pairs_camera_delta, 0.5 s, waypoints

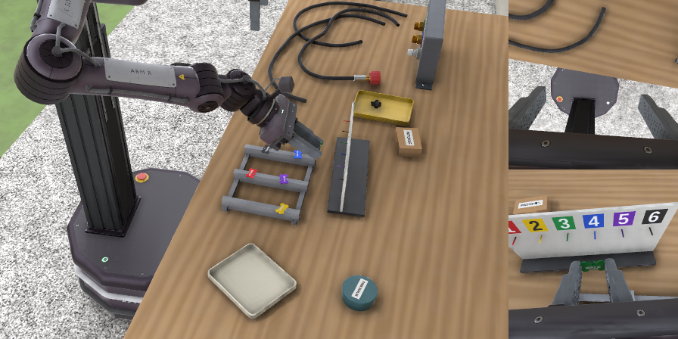R 127 -46 1257, 79 53 30, -16 66 -73, 27. L 12 -359 1387, 0 74 67, -17 66 -73, 110. Camera 892, 0 -74 -67

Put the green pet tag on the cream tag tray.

R: position x=-88 y=+115 z=-129 rotation rx=+4.3 ry=-18.2 rz=+20.5 grip=-4 | L: position x=+0 y=+0 z=+0 rotation rx=-0.1 ry=+0.1 rz=-0.1
